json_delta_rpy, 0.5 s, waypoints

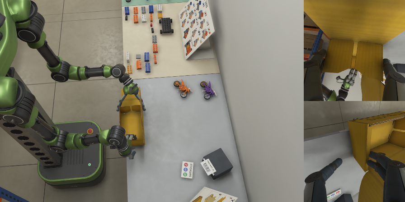R 520 -255 879, 29 41 -86, 2 90 44, 61, tips 0 -38 146, 12 41 147, -12 38 147. L 517 -12 851, -7 -81 -59, 100 -5 -5, 126, tips 0 77 145, 12 -74 147, -12 -78 145. Base. Camera 611 -850 2419, 2 49 -87, 100 -8 -3

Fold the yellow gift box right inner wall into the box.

{"right": {"position": {"x": -0.1, "y": -0.4, "z": -6.0}, "rotation": {"roll": -0.8, "pitch": 0.4, "yaw": 0.0}, "grip": 0.41, "thumb": {"thumb_x": 0.0, "thumb_y": -0.3, "thumb_z": 0.0}, "index": {"index_x": 0.0, "index_y": -15.9, "index_z": -2.0}, "middle": {"middle_x": 0.0, "middle_y": -2.8, "middle_z": 0.7}}, "left": {"position": {"x": -1.1, "y": 18.4, "z": 3.0}, "rotation": {"roll": 0.0, "pitch": 0.1, "yaw": 0.4}, "thumb": {"thumb_x": 0.0, "thumb_y": 8.1, "thumb_z": -4.7}, "index": {"index_x": 0.0, "index_y": -9.6, "index_z": -5.5}, "middle": {"middle_x": 0.0, "middle_y": -7.9, "middle_z": -4.7}}}
